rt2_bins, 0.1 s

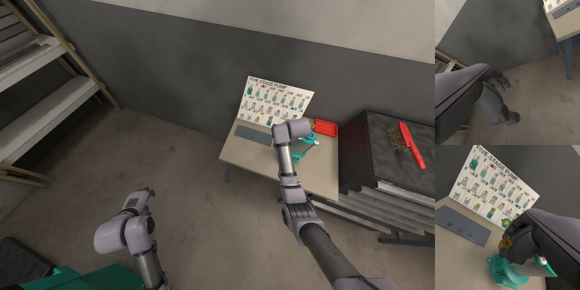R 599 -410 995, 0 0 -100, 82 -57 0, 17, tips 15 31 124, 22 63 125, 5 63 125, -12 42 56, -28 39 52. L 346 262 984, -1 6 -100, -100 2 1, 60, tips 15 -10 125, 24 -84 126, 5 -84 125, -14 -85 122, -36 -84 109. Base. Camera 225 -9 1643, 48 -7 -87, -14 -99 0

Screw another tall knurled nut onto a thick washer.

0 125 124 138 128 128 128 247 128 128 128 128 128 128 128 128 128 128 128 128 128 128 128 128 128 128 128 128 128 96 128 128 128 128 128 128 128 128 128 128 128 128 128 128 128 128 128 128
